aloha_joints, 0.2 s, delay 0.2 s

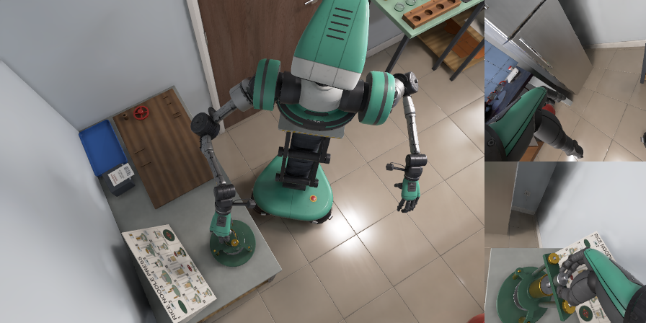R joints 38 51 -35 102 41 -74 34, 542 -276 281, 0 -1 -100, 100 -2 0, 22, tips 13 27 124, 24 65 126, 6 63 125, -10 43 56, -22 42 51. L joints -57 25 36 126 43 -46 0, 226 441 121, -1 -1 -100, -98 -18 2, 96, tips 15 12 123, 21 -101 126, 4 -106 126, -13 -107 122, -28 -104 102. Torso joints 440. Base. Camera 766 -99 1609, -37 -12 -92, -19 98 -5
[-0.988, 0.445, 0.627, 2.204, 0.759, -0.799, 0.007, 1.00, 0.015, 0.012, 0.123, 0.021, -0.101, 0.126, 0.004, -0.106, 0.126, -0.013, -0.107, 0.122, -0.028, -0.104, 0.102, 0.668, 0.885, -0.609, 1.782, 0.722, -1.290, 0.585, 0.23, 0.013, 0.027, 0.124, 0.024, 0.065, 0.126, 0.006, 0.063, 0.125, -0.010, 0.043, 0.056, -0.022, 0.042, 0.051, 0.440, 0.000, 0.000, 0.000]

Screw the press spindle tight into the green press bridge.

[-0.990, 0.446, 0.631, 2.208, 0.763, -0.802, 0.008, 1.00, 0.015, 0.012, 0.123, 0.021, -0.105, 0.125, 0.004, -0.106, 0.126, -0.013, -0.107, 0.122, -0.028, -0.104, 0.102, 0.688, 0.911, -0.629, 1.774, 0.794, -1.250, 0.513, 0.22, 0.015, 0.027, 0.124, 0.024, 0.060, 0.125, 0.006, 0.064, 0.125, -0.010, 0.040, 0.066, -0.021, 0.039, 0.060, 0.438, 0.000, 0.000, 0.000]
